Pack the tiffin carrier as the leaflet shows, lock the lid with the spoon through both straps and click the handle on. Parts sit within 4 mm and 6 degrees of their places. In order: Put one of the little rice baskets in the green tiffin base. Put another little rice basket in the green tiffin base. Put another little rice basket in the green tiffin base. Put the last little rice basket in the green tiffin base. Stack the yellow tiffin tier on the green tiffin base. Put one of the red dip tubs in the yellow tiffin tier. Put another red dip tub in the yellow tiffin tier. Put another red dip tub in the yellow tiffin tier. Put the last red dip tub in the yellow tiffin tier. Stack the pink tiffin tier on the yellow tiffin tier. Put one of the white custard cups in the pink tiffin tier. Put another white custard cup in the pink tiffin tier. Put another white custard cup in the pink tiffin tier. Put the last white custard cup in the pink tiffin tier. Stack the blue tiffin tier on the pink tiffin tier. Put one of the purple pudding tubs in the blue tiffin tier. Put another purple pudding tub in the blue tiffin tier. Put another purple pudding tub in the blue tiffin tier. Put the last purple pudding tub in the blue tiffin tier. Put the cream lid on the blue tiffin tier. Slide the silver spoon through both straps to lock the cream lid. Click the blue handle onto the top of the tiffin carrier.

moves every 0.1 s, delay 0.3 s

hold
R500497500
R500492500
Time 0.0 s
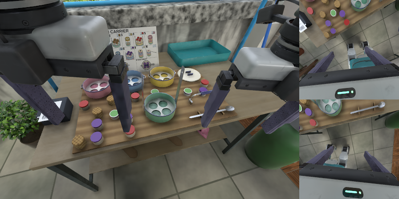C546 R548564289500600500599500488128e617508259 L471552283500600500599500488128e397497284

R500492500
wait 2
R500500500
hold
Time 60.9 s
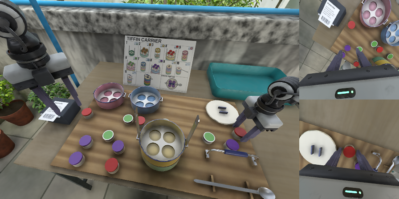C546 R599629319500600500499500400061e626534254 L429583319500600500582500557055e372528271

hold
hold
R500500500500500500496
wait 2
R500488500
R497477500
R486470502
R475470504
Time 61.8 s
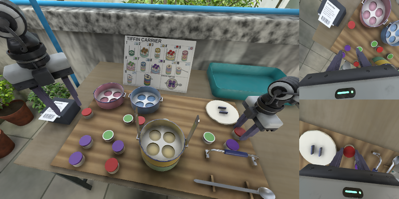C546 R599629319500600500499500400046e626534254 L429583319500600500582500558055e372528271

R464472506499499500500
R457475508499498500500e485487522
R455477508500497500500e483484522
R454478508500496501500
R454480508500496501500
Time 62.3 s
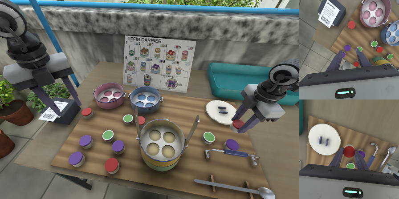C546 R589614321500600500500500400046e624529257 L429583319500600500582500558055e372528271

R453481507500496500500
R452482504500496500500
R451482502500496501500
R452483499500496501500
R452485495500497500500e472488518
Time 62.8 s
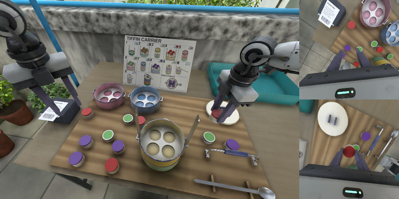C546 R564602325500600500507500400046e613522270 L429583319500600500582500557055e372528271

R452487490500497500500e473487515
R453489484500496501500
R455492478500496501500
R457495473500496500500
R459498469500496500500
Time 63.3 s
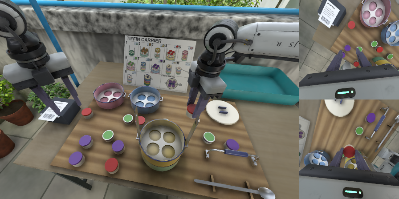C546 R537593323500600500513500401046e598516280 L429583319500600500582500558055e372528271

R462501466500496501500
R463505466
R466508467500498500500
R474513475e477500507
R484515485e485503505
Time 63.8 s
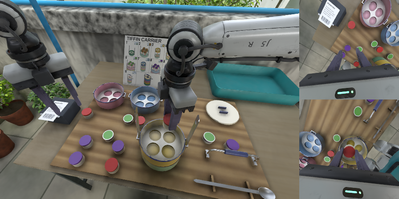C546 R514591308500600500521500402046e585513286 L429583319500600500582500557055e372528271

R494510494e495503502
R499503499499500501500
R500499500
hold
R500502500
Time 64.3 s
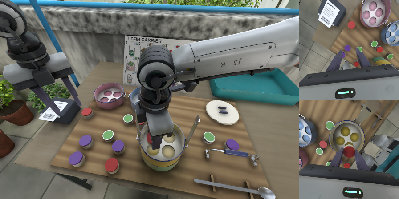C546 R502597297500600500523500403046e575513289 L429583319500600500582500557055e372528271

R500513501
R500524501
R500529500
R500529500
R500523500
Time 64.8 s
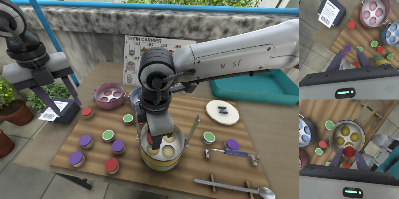C546 R502599297500600500523500403046e575515290 L429583319500600500582500558055e372528271

R500514500501500500510
R500507500501500500509
hold
hold
hold
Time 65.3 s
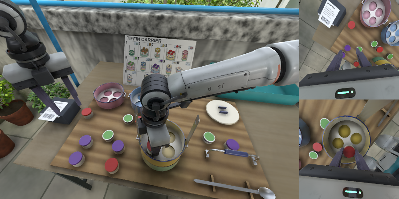C546 R502612297500600500523500403046e573522292 L429583319500600500582500557055e372528271

hold
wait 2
R500488500
R500476500 L502500500
R500469500 L510503503
R501467499 L521506506499499500500
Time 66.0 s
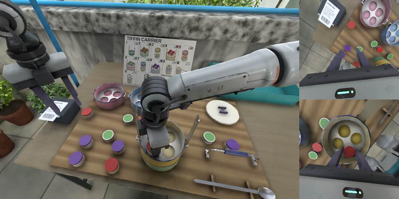C546 R502612297500600500523500403055e573522292 L429583319500600500582500557055e372528271

R505466494e508480493 L532510509499498500500
R511468488e513478490 L541512511500498500503
R520473477 L545514511501497500500
R529480468 L545516512501496500504e529500529
R534485466 L544517512500496499500e531500527
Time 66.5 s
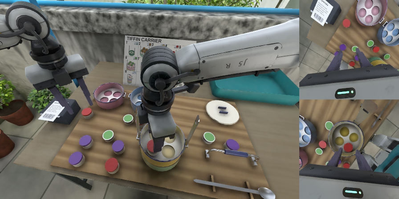C546 R503597296500600501523501403055e576513289 L438586321500600499581500559055e377528278

R538489469 L543518511500497499500e532503525
R544492478 L542520511501497500500e535506524
R549495488 L542522511501496500500e535507521
R552497496 L540525511501496499500
R552497502 L537528511501497499500
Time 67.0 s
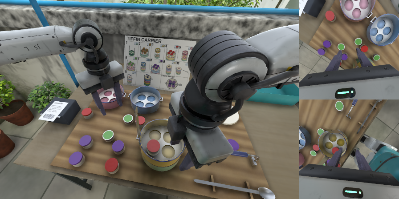C546 R521586279499600501523501403055e593506279 L465596328500600499577501564059e395528295

R552498506 L532533509500497499500
R552499509 L526536507500497499500
R552499511e528516459 L516532504
R551499513 L507524502501500500500
R551499514 L502512501
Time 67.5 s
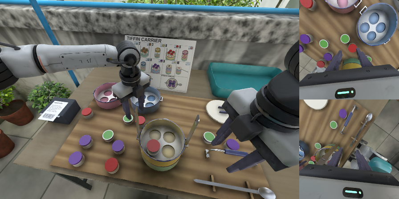C546 R549583279499600501523501403055e619513259 L484611333500600499572501569059e414534305

R551500515 L500504500
R551501516
R549501516
R540500514
R529500510
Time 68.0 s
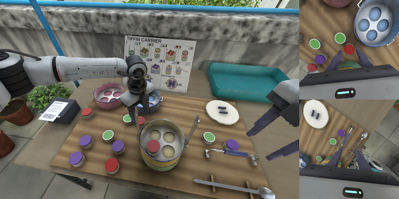C546 R576583286499600500523501403055e632523237 L488620334500600500572500570059e419540306

R516501505
hold
hold
R500500501
L500501501
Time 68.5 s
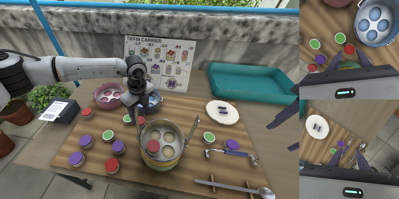C546 R592583291499600500523501403055e634527229 L488620334500600500572500570059e419540306

L500508501
L500516501
L500519501
L500517501
L501511500
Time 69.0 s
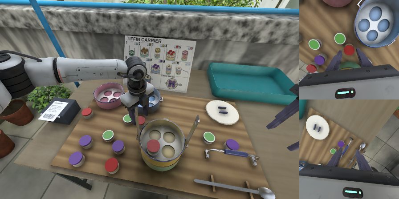C546 R592583291500600500523501403055e634527230 L488623335500600500572500570059e420541306

hold
hold
L499499500500500500483
hold
hold
hold
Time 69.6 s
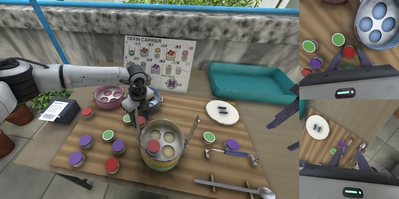C546 R592583291500600500523501403055e634527230 L488629335500600500572500570059e421544306

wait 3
L500500500500500500496
hold
hold
L500488500
L501474500
L502460500500499500500
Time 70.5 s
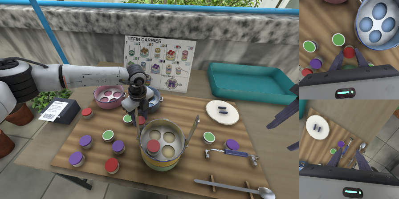C546 R592583291500600500523500403055e634527230 L488629335500600500572500570046e420544306

L503453498500498500500
L506449495500496500500
L510451492500494500500
L519457487499494500500
L528466480499495500500
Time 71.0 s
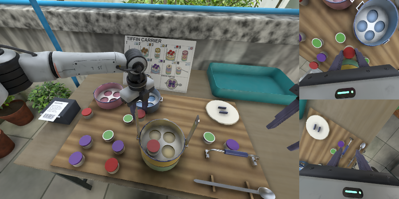C546 R592583291500600500523500403055e634527230 L488613335500600500571500571046e419537306

L535480473500495501500
L537494467500494500500e529491503
L534502462500494500500
L528506457500494499500
L521509454500495499500
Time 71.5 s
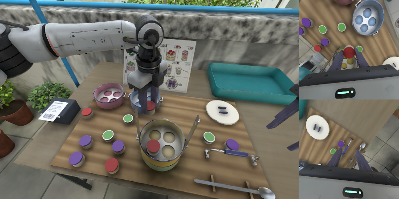C546 R592583291500600500523500403055e634527230 L500592325500600500563500578046e428527307

L515510454499496499500
L510509461499497500500
L506506472
L503503486
L500501496
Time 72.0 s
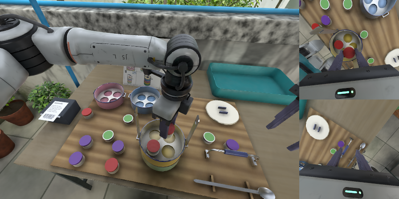C546 R592583291500600500523500403055e634527230 L514596302500600501554499584046e439526308

hold
hold
L500512500
L500525501
L500530500
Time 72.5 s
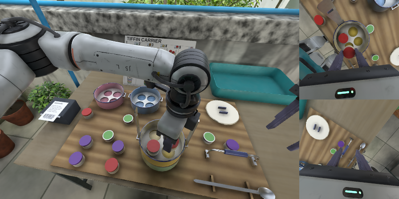C546 R592583291500600500523500403055e634527230 L516597294500600500553500585046e442526308

L500529500
L500522500
L500514500500500500510
L500507500500500500509
hold
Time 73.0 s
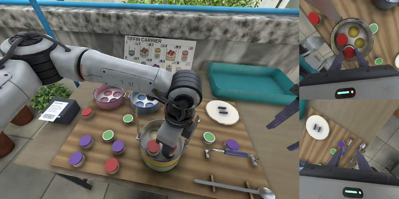C546 R592583291500600500523501403055e634527230 L516609294500600500553500585046e442533308

L500500500
hold
hold
hold
hold
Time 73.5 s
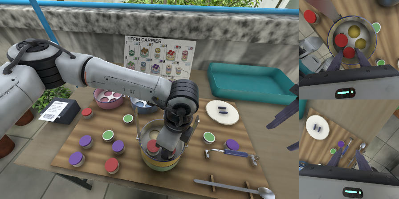C546 R592583291500600500523501403055e634527230 L516613294500600500553500585055e443535308

L500488500
L500476500
L500469500
L499466500
L493467498
L485471495500501501500
L470480491501503502500
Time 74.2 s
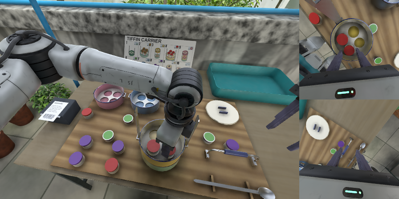C546 R592583291500600500523501403055e634527230 L516605294500600500553500585055e442530308

L457490487502504503503e468487496
L450498486503505504500
L449504486503506505505
R500500500 L450513488502507506500
L452521492503507506500
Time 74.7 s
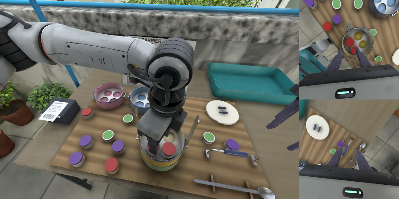C546 R592583291500600500523500403055e634527230 L503591291498600502556499583055e431522307

L455529497503506505500
L460534500503506505500
L465538501503506505500
L471540502503505504500
L480535501502503503500e490515497
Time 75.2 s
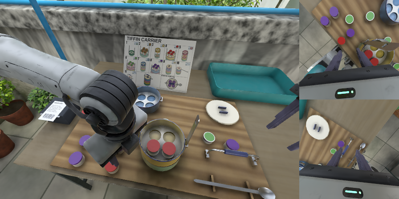C546 R592583291500600501523501403055e634527230 L477600286490599509566499575060e412525303

L489526500e495511499
L496514500
hold
hold
hold
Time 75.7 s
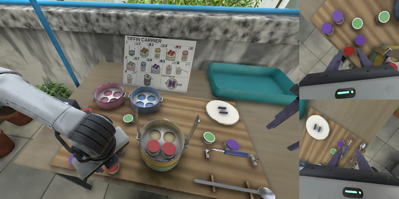C546 R592583291500600500523501403055e634527230 L463619286486598514572500570060e404535301

hold
L500508500
L500517500
L500520500
L500517500
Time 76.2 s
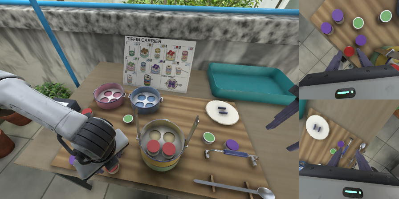C546 R592584291500600500523500403055e634527230 L463621287485598514572500570060e404536301

L500510500
hold
hold
L500500500501500500482
hold
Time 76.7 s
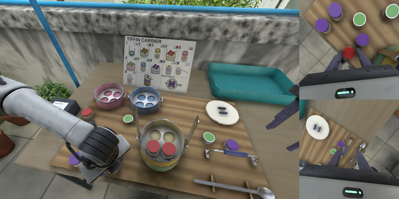C546 R592584291500600500523501403055e634527230 L463629286485598514571501570060e405541301

hold
hold
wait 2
L500487500
L500473500
L502459500500501500500
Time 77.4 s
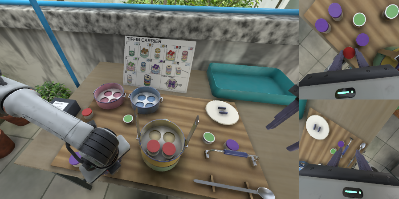C546 R592584291500600500523501403055e634527230 L463629286485598515572500570046e405541301

L506451501
L512449501499502500500e507464500
Re499499501 L519452501499504500500
L531459502500504500500
L541468503500504500500
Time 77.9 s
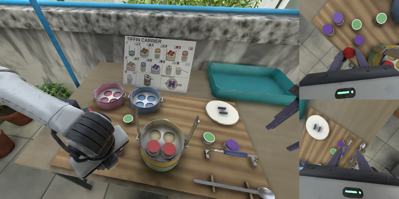C546 R592584291500600500523500403055e634527230 L464612287486598515572499569046e404532301

L548481504500504501500
L552492507500504500500
L551500515500504499500
L546504525500504499500
L533506537501504499500
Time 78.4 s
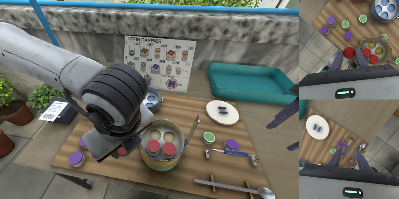C546 R592583291500600500523500403055e634527230 L479593288487598516577500564046e422517305

L520508545501504499500
L508508542
L501506532
L498504518
hold
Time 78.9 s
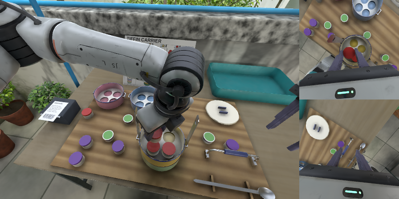C546 R592583291500600500523500403055e634527230 L502593300487598516581501559046e438520307

hold
hold
L500508500
L500517500
L500527500
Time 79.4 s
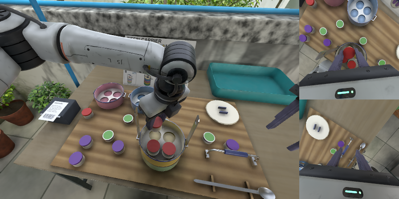C546 R592583291500600500523501403055e634527230 L504596312488598517582500558046e437522307

L501532500
L500526500
L500518500
L500512500
L500509500500500499510
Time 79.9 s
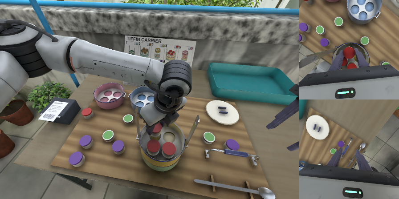C546 R592583291500600500523500403055e634527230 L504606312488598517582500558046e438528308

L500505500500500500509
L500502500500500500500
L500500500
hold
hold
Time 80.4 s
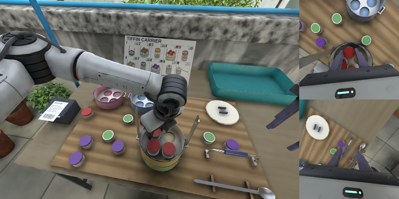C546 R592583291500600500523500403055e634527230 L504613312488598517582500558046e439531308

hold
hold
L500488500
L500475500
L500467500
L501465501
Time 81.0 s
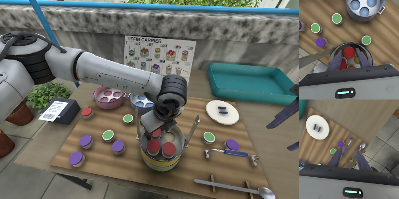C546 R592583291500600500523500403055e634527230 L504613312488598517582500558055e438531308

L504465507
L508469514
L509482523499499500500
L505495529498497499500
L487504528497496497500e483502500
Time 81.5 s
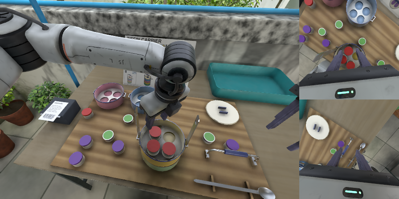C546 R592583291500600500523501403055e634527230 L505594314489598517582500558055e437523307

L467508525496495496503e464504499
L455509521496494496500e454508497
L452510517495493496500
L451509515495493495500
L450510513495493495500
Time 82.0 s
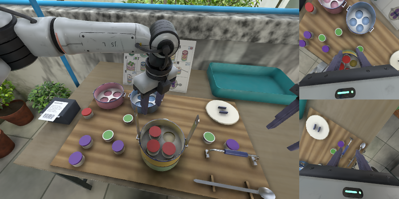C546 R592583291500600501523501403055e634527230 L497593328492599510577500563055e432522307

L449509512495493495500
L449510511495492496500
L450510512495492496500
L451510512495493495503
L451511512496493495500
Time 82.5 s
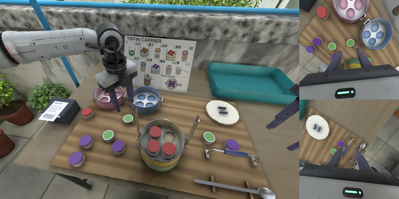C546 R592583291500600501523501403055e634527229 L470599335501600500568499573058e406529301

L450513511496493495500
L451514511496493495500
L452517511496493495500
L454522511497494496500e489507490
L458526510499496497500
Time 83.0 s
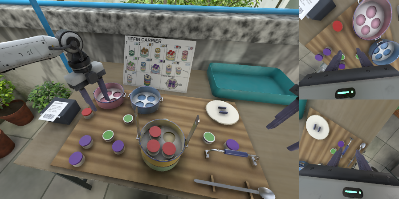C546 R592583291500600501523501403055e634527230 L446604341510599493559500581061e388534290

L470526507
L483523504
L494514502500500501500
hold
hold
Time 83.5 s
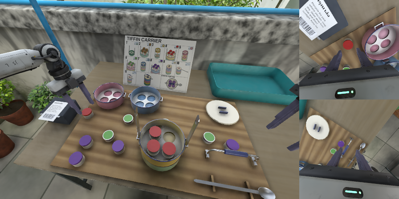C546 R592583291500600501523501403055e634527230 L422618347519598489551500586061e382539285

hold
L500509500
L500517501
L500520501
L500517500
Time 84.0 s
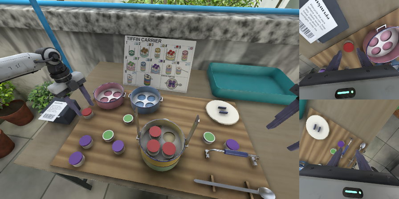C546 R592583291500600501523501403055e634527230 L421620347518598489551500586061e383541285

L500510500
L500504500
hold
L500499500500500500481
L500499500
